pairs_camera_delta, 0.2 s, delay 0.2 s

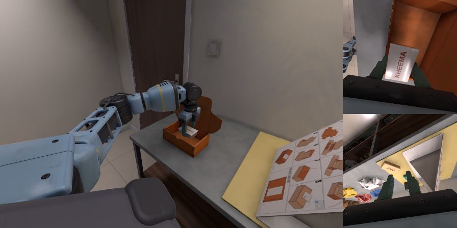R 340 243 153, 43 64 64, -52 -40 75, 30. L 86 86 662, 0 88 47, 70 -34 63, 56. Base. Head 59 28. Camera 1314, 0 -88 -47

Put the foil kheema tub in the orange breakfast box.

R: position x=+0 y=+0 z=+0 | L: position x=+12 y=+21 z=+24 rotation rx=+0.0 ry=-0.4 rz=-0.2 grip=-3 | base forward=+0 left=+0 turn_left=+0.0
